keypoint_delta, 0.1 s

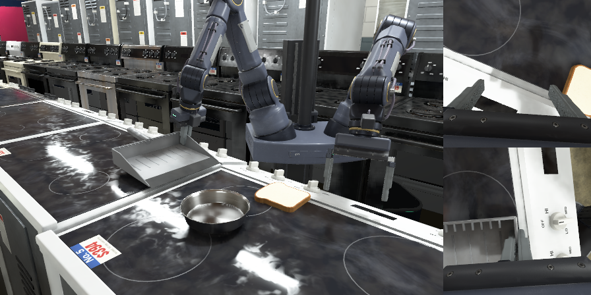R -128 346 1078, -19 95 23, 74 -1 68, 3. L 293 336 672, -17 93 -33, -90 0 44, 110. Camera 394, 0 33 94, 100 1 0

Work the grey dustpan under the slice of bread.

R502505500501500500495500494 L499504502499501499499501500
